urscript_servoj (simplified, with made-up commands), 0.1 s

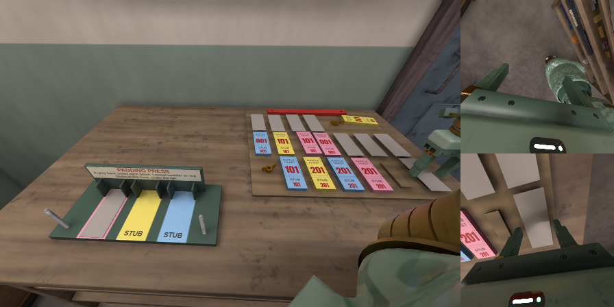R joints 116 134 -87 99 130 -129 50, 135 -673 33, -1 0 -100, -62 -78 1, 62. L joints -29 76 62 139 149 -138 91, 320 403 58, 0 0 -100, 0 -100 0, 110. Torso joints 194. Base. Head -37 41. Camera 200 -50 383, 60 -45 -66, -60 -80 0
right: servoj([2.0328, 2.3340, -1.5200, 1.7365, 2.2689, -2.2477, 0.8680])
right: rq_move(111)
left: servoj([-0.5138, 1.3243, 1.0774, 2.4247, 2.5932, -2.4161, 1.5920])
left: rq_move(0)
set_torso([0.194])
set_base([0.000, 0.000, 0.0000])
set_head([-0.6429, 0.7241])

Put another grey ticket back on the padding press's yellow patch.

right: servoj([2.0706, 2.3385, -1.5394, 1.7410, 2.2564, -2.2683, 0.8794])
left: servoj([-0.5130, 1.3236, 1.0710, 2.4242, 2.5858, -2.4119, 1.5878])
set_torso([0.195])
set_base([0.000, 0.000, -0.0001])
